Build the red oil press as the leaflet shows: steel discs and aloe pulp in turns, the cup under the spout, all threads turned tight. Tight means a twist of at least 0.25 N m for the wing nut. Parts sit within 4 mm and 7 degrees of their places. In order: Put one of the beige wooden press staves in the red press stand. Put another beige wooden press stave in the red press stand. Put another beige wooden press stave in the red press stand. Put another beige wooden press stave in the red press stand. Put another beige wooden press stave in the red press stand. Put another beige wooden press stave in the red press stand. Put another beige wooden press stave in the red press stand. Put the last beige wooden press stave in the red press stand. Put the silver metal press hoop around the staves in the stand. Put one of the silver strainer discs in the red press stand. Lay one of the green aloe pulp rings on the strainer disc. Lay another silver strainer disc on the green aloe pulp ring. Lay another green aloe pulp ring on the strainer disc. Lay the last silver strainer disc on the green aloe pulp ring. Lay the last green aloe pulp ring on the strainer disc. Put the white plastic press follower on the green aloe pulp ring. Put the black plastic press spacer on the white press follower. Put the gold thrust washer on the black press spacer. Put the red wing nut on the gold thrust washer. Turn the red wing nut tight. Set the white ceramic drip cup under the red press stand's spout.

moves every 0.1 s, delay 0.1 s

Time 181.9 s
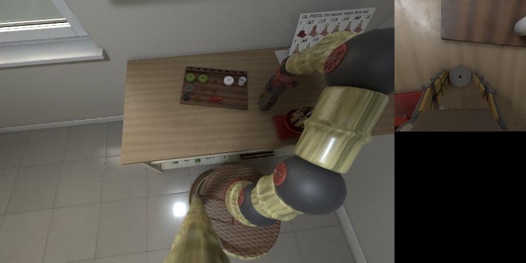C569 R600689367500600500497501600070e573549295

hold
R500501498500500500481
hold
hold
hold
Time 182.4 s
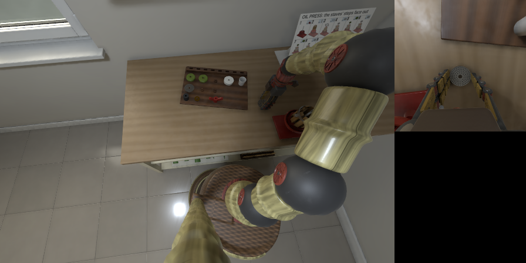C569 R600689367500600500497500600058e573549296

hold
hold
hold
R500498498
R500494498
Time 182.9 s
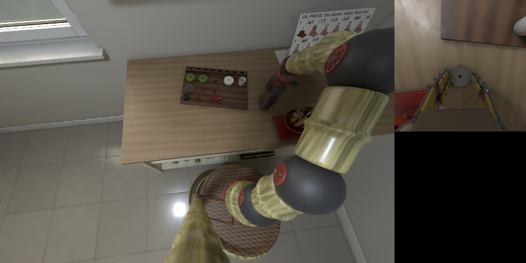C569 R600689367500600500497500600057e573549295

R500487498
R500481499
R500482499
R500487499
hold
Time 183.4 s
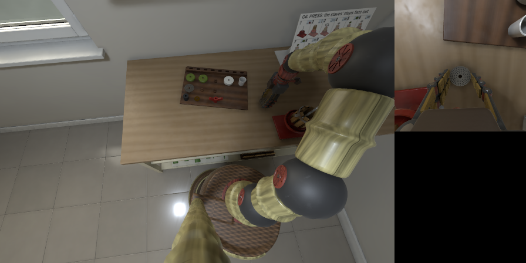C569 R600683367500600500497500600057e572546292

hold
hold
R500498499
hold
hold
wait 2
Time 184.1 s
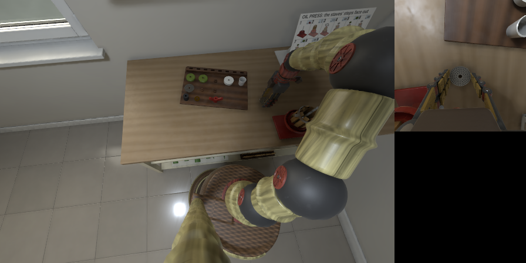C569 R600682367500600499497501600057e572546292

hold
R500495498
R501491497
R504483495
R506476493
R508468490
R510463488
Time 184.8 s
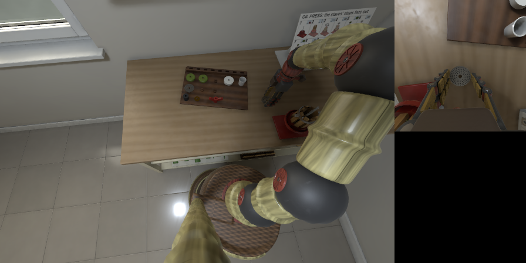C569 R601677365500600500497500600057e571543288

R513459486
R514458485
R515459483
R517460481
R518462479
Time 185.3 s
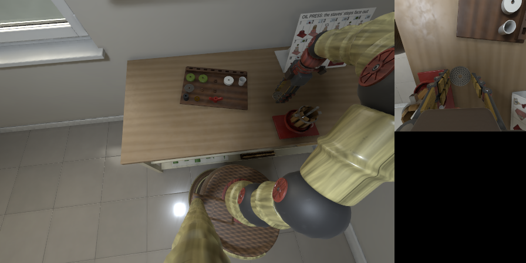C569 R608655358500600500497500600057e569534273

R519464478
R521465477
R522467476
R524469474500501500500
R524471472
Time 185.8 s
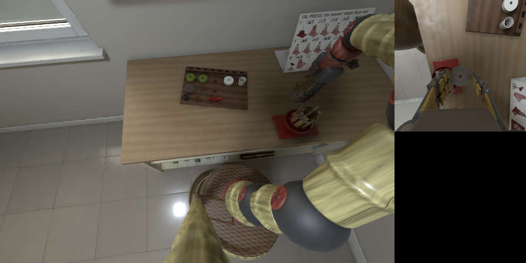C569 R618638346500600500497500600057e568530262

R524474472
R522479474
R519486478
R515494482
R510506488499500500500
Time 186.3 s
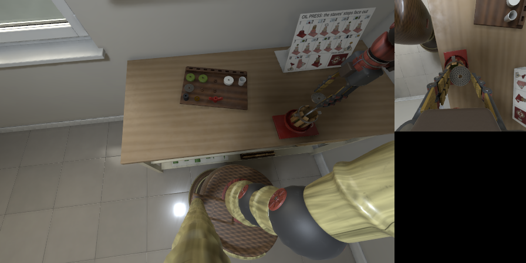C569 R630628334499600500498500600057e567528256

R506513492
R502514496
R500509498
hold
hold
